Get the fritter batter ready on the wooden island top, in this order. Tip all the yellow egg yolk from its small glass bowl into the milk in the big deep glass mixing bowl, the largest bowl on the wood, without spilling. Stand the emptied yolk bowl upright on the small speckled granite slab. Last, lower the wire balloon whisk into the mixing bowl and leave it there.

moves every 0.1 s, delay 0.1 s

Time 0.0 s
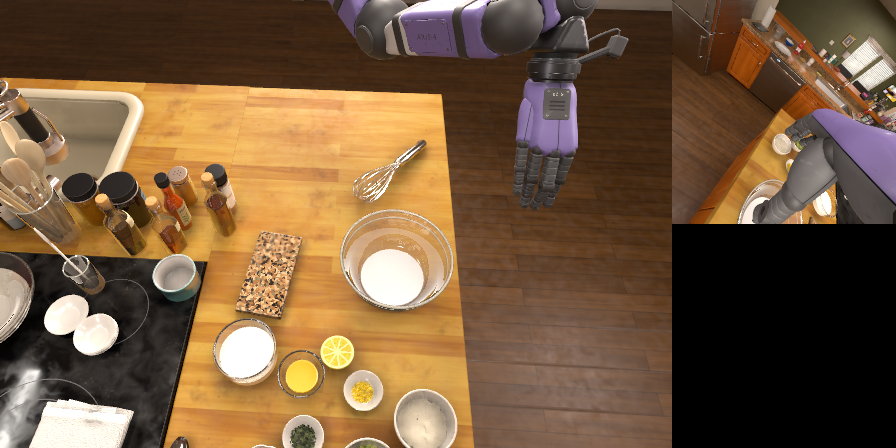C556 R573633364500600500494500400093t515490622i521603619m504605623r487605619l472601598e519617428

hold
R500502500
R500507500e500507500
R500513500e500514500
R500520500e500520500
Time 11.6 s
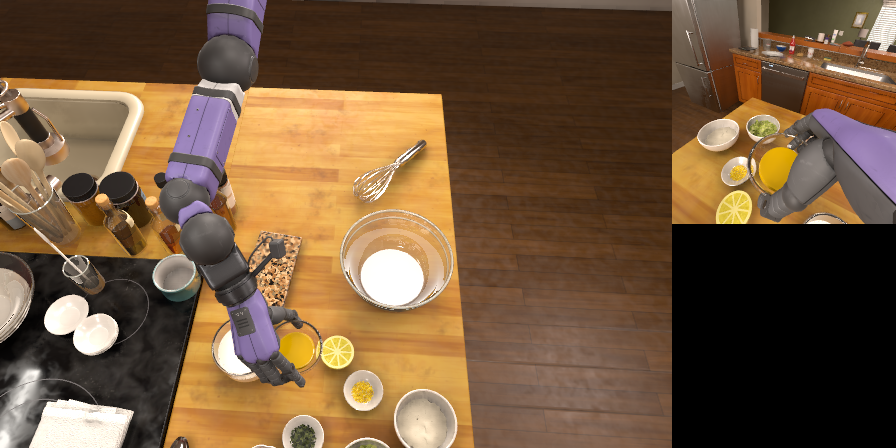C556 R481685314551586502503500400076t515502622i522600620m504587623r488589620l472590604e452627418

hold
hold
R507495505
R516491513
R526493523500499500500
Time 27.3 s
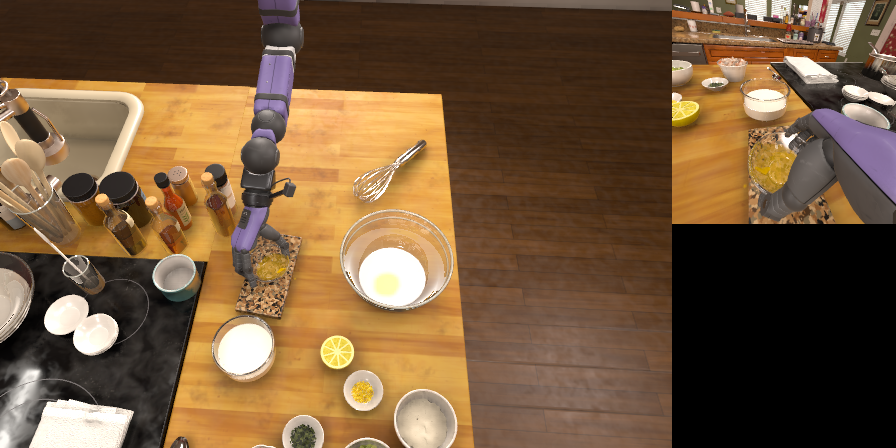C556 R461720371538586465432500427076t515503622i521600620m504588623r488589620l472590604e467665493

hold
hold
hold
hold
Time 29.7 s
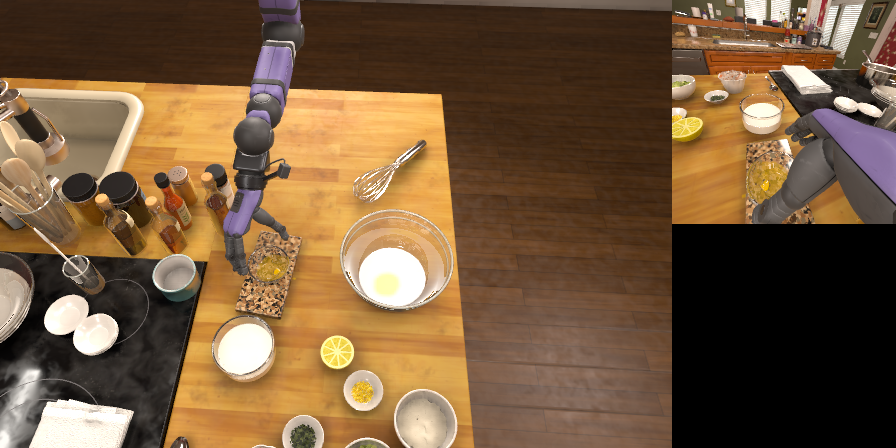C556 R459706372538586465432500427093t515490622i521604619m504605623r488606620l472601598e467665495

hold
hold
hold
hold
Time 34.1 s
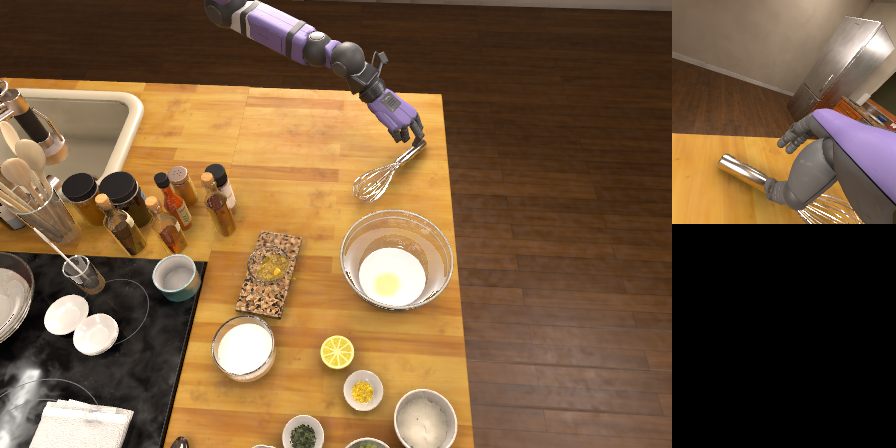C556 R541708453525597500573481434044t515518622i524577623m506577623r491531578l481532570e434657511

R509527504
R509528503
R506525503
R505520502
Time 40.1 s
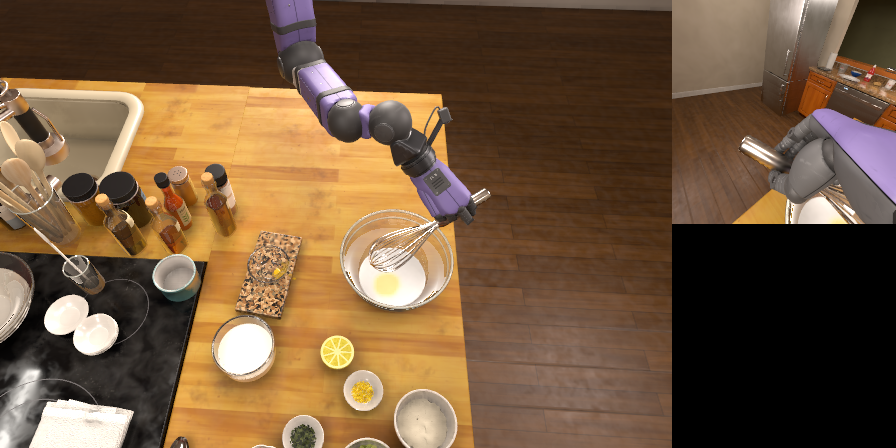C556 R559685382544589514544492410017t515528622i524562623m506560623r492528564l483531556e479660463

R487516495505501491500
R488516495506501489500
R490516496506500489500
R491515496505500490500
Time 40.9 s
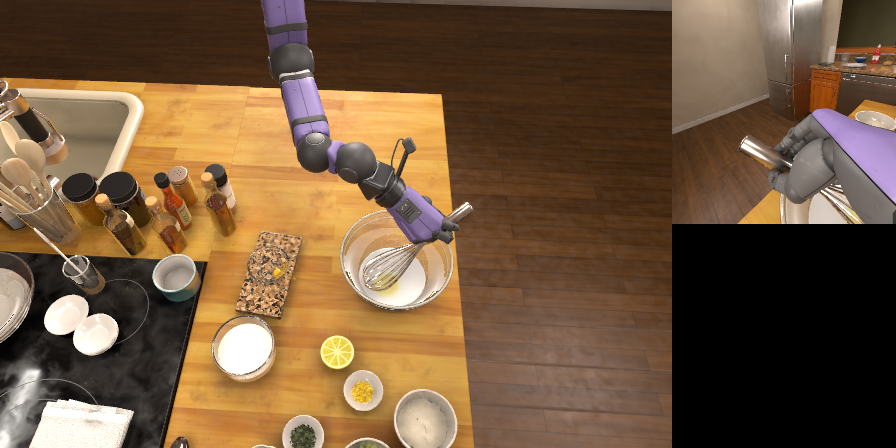C556 R553695380564573523541493409017t515528622i524562623m506560623r492528564l483531556e474660462

R499506499
hold
hold
R500500500
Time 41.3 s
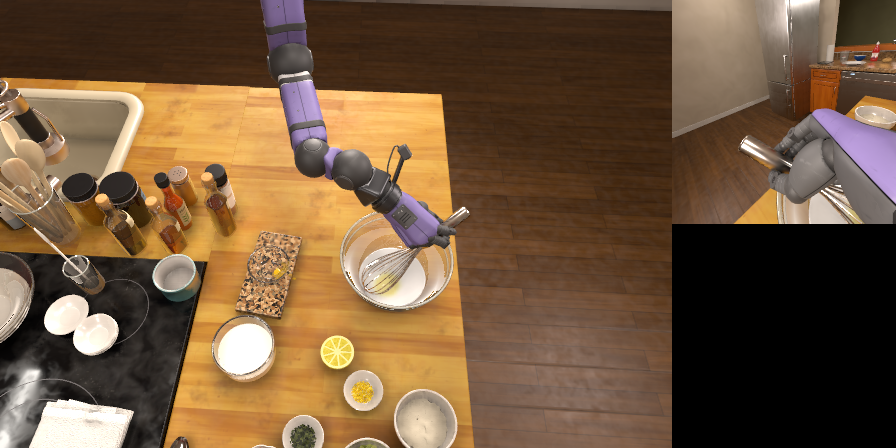C556 R552698379565572523540493409017t515528622i524562623m506560623r492528564l483531556e474660462

hold
Rt501511497i499495499m500495498
Rt500502500i500499500m500499500r500500499
Rt500499500i500501500m500501500r500500499
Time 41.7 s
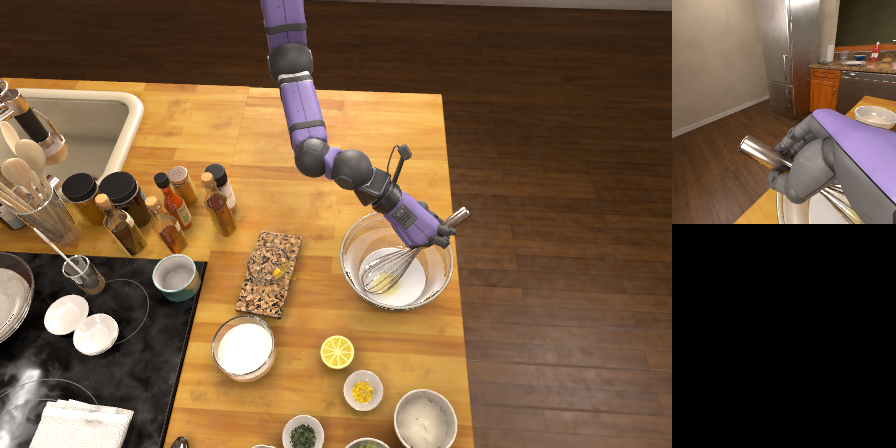C556 R552698379565572523540493409018t515528622i524562623m506560623r492528564l483531556e474660462

Rt500498500i500502500m500502500r499500500
Rt500497499i500505500m500504499r499500500
Rt500495499i500507500m500509499r500500502l500500502
Rt501487500i500515500m500517500r500501505l500499505
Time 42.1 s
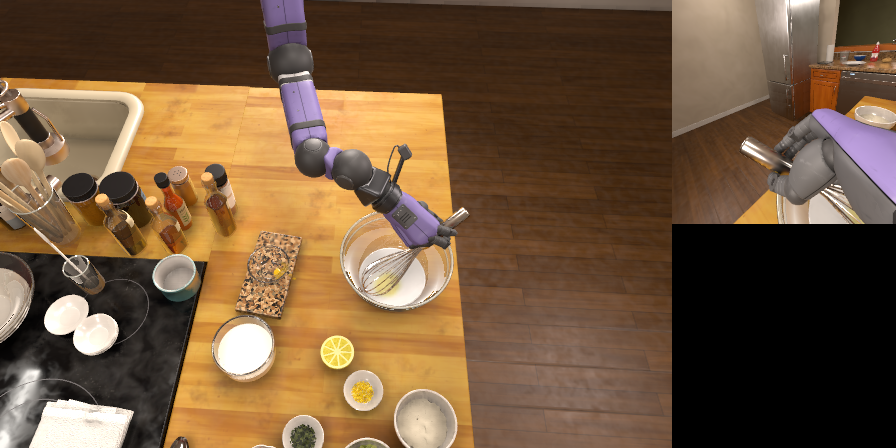C556 R552698379565572523540493409023t514525622i524565623m506563623r492528565l483531556e474660462

Ri500515500m500517500r500501505l500500506
Rl499501510
Rt500497500m500505500r499502506l499501506
hold
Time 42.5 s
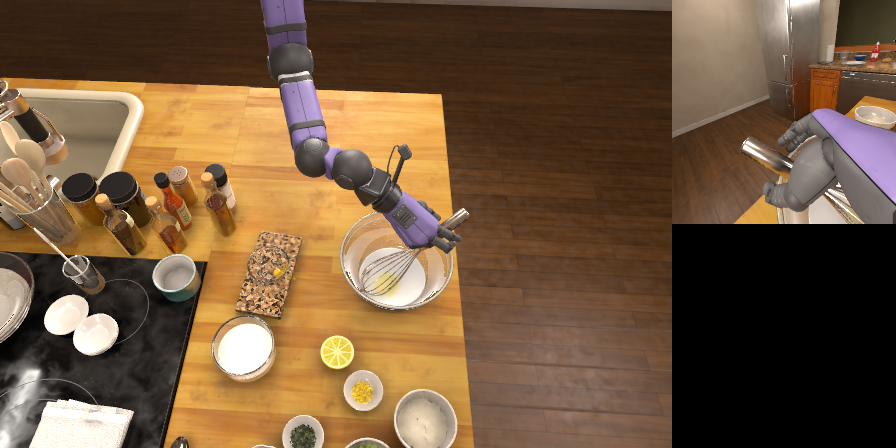C556 R552698379565572523540493409052t515514622i524581623m506581623r492529570l483531563e474660462

Rr500502504l500501502
R499497500r500501503l500501502
R497489499r500500503l500501504
R495480498
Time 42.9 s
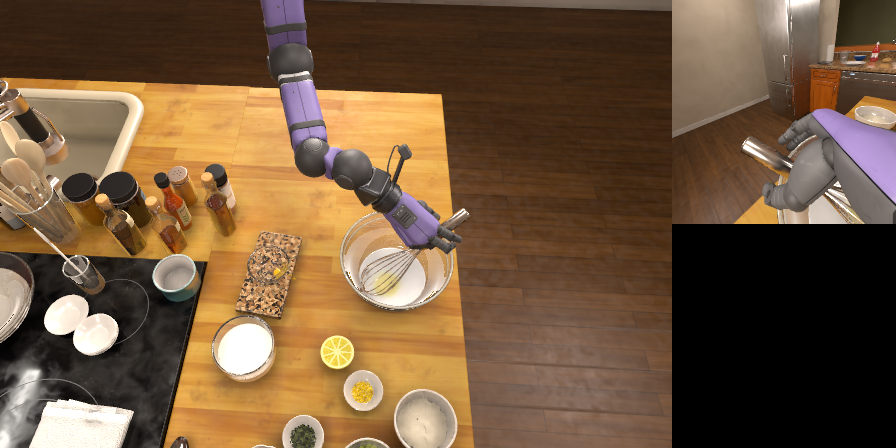C556 R552698379565572523540493409054t515513622i524582623m506583623r491531576l482532567e474660462

R496472498r500500501
R497467500
R500463502501499500500
R503463503
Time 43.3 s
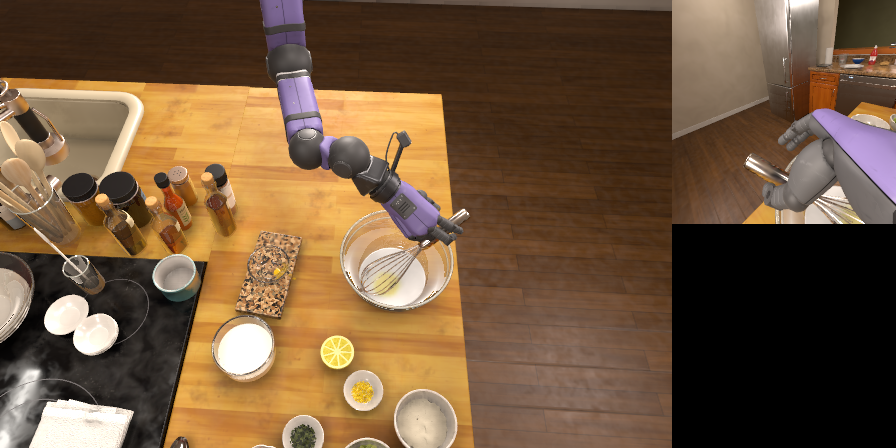C556 R551687379565572523540493409055t515512622i524582623m506583623r491531578l482532570e473660460

R505466503
R505472504
R505478504
R504484502
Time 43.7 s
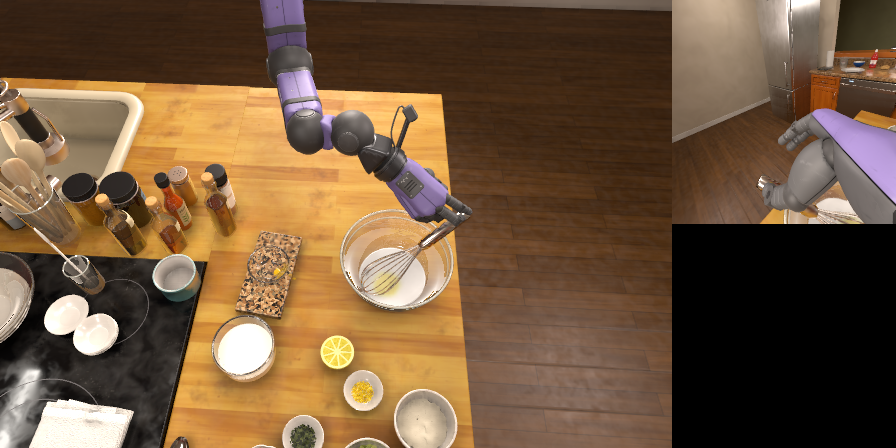C556 R552673380565572524541493409055t515512622i524582623m506583623r491531578l482532570e474658456

R502492501
hold
hold
hold
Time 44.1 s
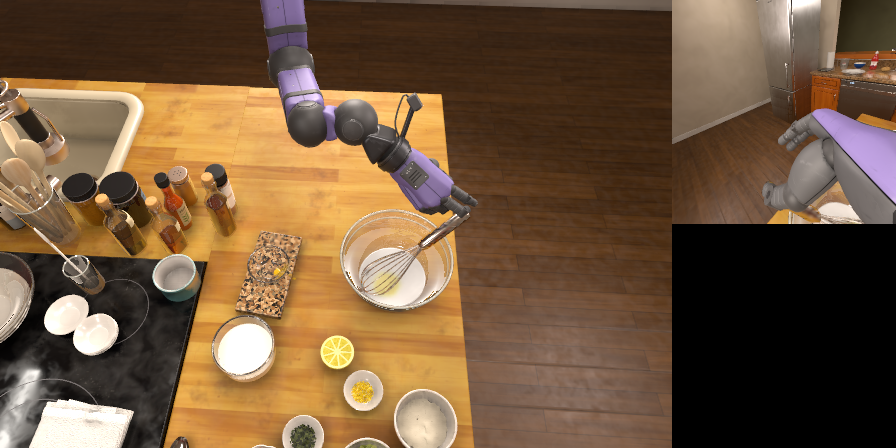C556 R553669381565572524541493409055t515512622i524582623m506583623r491531578l482532570e475657455

R500500500
hold
hold
hold
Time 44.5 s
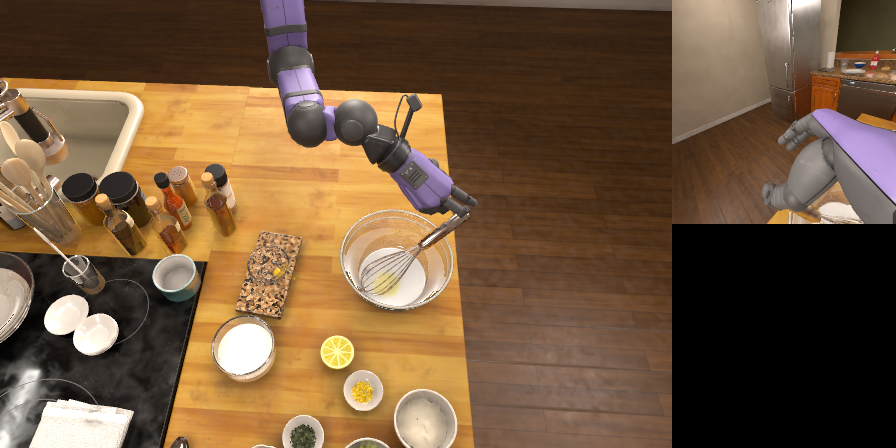C556 R553669381565572524541493409055t515512622i524582623m506583623r491531578l482532570e475657455

hold
hold
hold
hold
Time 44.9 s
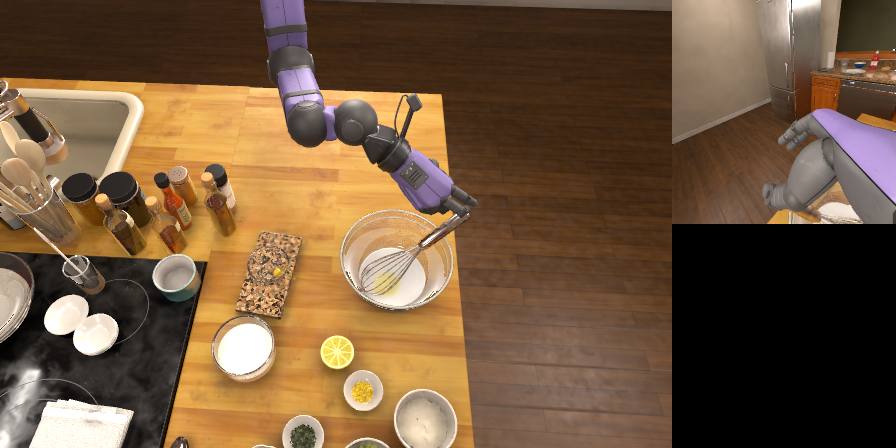C556 R553669381565572524541493409055t515512622i524582623m506583623r491531578l482532570e475657455

hold
hold
hold
hold
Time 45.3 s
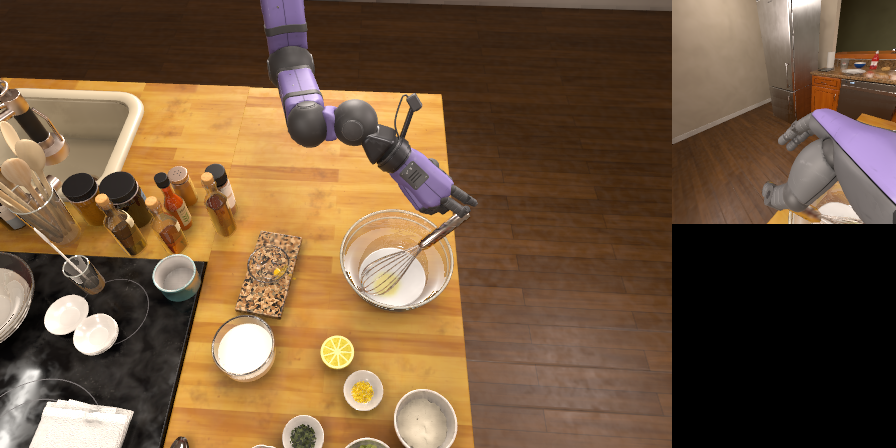C556 R553669381565572524541493409055t515512622i524582623m506583623r491531578l482532570e475657455

hold
hold
hold
hold
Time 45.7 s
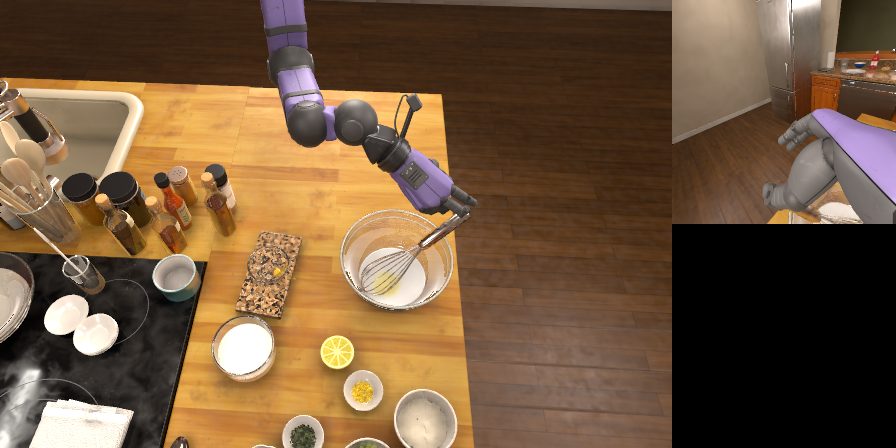C556 R553669381565572524541493409055t515512622i524582623m506583623r491531578l482532570e475657455

done
